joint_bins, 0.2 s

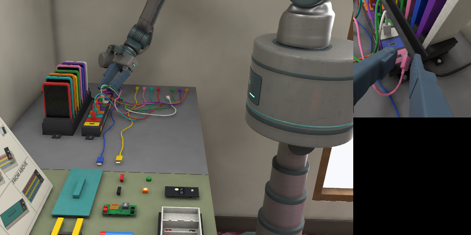R joints 35 75 78 74 55 34, 657 -196 49, 49 61 -62, 78 -63 0, 27. Torso joints 325. Base. Camera 444 1160 539, -4 -91 -40, -100 2 4

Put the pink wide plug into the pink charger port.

128 129 128 128 128 128 0 128 128 128 128
